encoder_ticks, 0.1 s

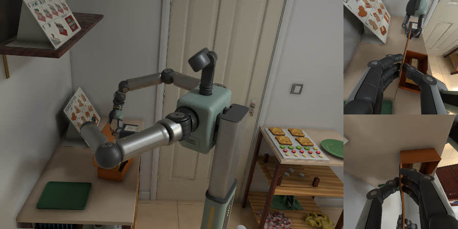R joints 94 14 -113 61 -53 39 -50, 628 -3 1012, -15 48 -86, -95 -31 0, 0, tips 0 -8 145, 23 7 146, 0 7 147, -23 7 146. L joints 81 75 -90 113 -33 15 162, 564 209 1101, 38 -70 -60, -88 -48 1, 0, tips 0 10 144, 23 -4 145, 0 -5 146, -23 -6 147. Torso joints 832. Base. Camera -411 1291 1972, 40 -80 -44, -87 -48 8
3119,2209,767,2746,1444,2488,1474,0,0,-8,145,23,7,146,0,7,147,-23,7,146,2975,2900,1022,3339,1668,2217,3890,0,0,10,144,23,-4,145,0,-5,146,-23,-6,147,832,0,0,2048

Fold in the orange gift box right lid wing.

3120,2213,769,2752,1444,2486,1475,1,0,14,132,23,-6,140,0,-7,141,-23,-2,141,2974,2901,1022,3340,1669,2217,3891,0,0,-9,133,23,3,141,0,5,141,-23,6,140,832,0,0,2048
